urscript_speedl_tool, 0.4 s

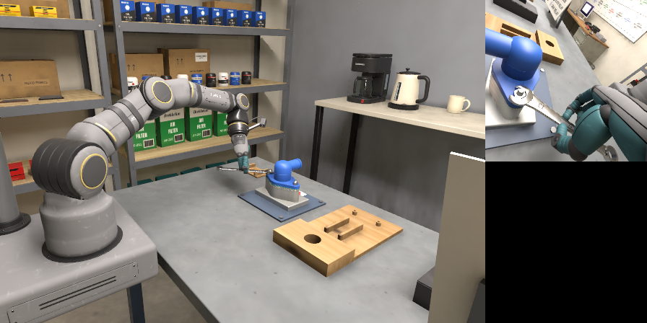R 18 374 937, 16 99 -2, -10 0 -100, 3, tips 15 28 90, 16 49 93, 5 37 54. Base. Camera 1266, 1 34 94, 100 -2 0

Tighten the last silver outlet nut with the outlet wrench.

speedl(in_tool([-0.001, -0.011, -0.001, -0.03, 0.01, 0.16]), a=5)
rq_move(255)
set_thumb([0.000, 0.000, 0.000])
set_index([0.000, 0.000, 0.000])
set_middle([0.000, 0.000, 0.000])
set_base([0.000, 0.000, 0.000])
